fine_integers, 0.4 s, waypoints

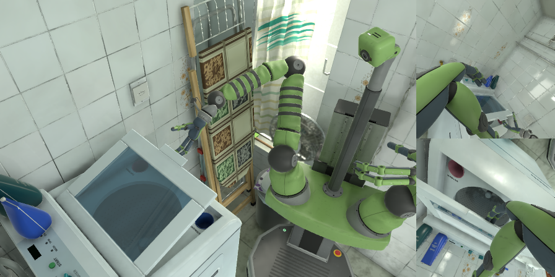R 284 -630 1277, 96 -28 6, 6 -1 -100, 118, tips 15 -28 141, 23 109 144, 6 109 144. L 398 41 1633, -37 -86 -35, -90 42 -8, 118, tips 15 27 141, 23 -110 144, 6 -110 144. Camera 1052 -52 2201, -63 -35 -69, -47 88 -1
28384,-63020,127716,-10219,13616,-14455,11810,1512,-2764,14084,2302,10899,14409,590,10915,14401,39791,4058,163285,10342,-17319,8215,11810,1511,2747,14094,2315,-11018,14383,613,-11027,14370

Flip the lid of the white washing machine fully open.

33122,-64333,139136,-9832,13001,-14744,10649,1507,-2774,14083,2247,10143,14556,563,10272,14467,39827,4086,163265,10339,-17319,8217,11810,1511,2747,14094,2315,-11018,14383,613,-11027,14370
